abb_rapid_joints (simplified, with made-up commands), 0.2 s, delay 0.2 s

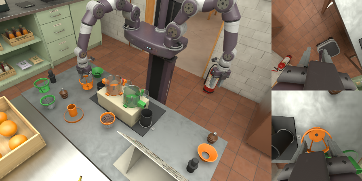R joints 4 55 29 71 0 25 -22, 495 -220 85, -1 0 -100, 31 -95 0, 71. L joints 96 23 36 103 0 18 -49, 24 521 198, 0 1 -100, 73 -68 -1, 42. Torso joints 824. Base. Camera 1002 676 903, -56 -47 -68, -67 74 4
T_ROB_R: MoveAbsJ [4.2,55.1,28.9,71.2,0.1,25.1,-22.0], v10, fine, tool0;
T_ROB_R: g_MoveTo 70.9;
T_ROB_L: MoveAbsJ [96.4,22.5,35.8,103.3,0.1,17.9,-49.3], v10, fine, tool0;
T_ROB_L: g_MoveTo 41.7;
Set_torso [824.5];
Set_base [0.0,0.0,0.0];

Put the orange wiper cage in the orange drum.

T_ROB_R: MoveAbsJ [0.4,42.1,28.1,79.5,0.0,31.0,-16.8], v300, fine, tool0;
T_ROB_R: g_MoveTo 78.4;
Set_base [-0.1,0.0,0.0];
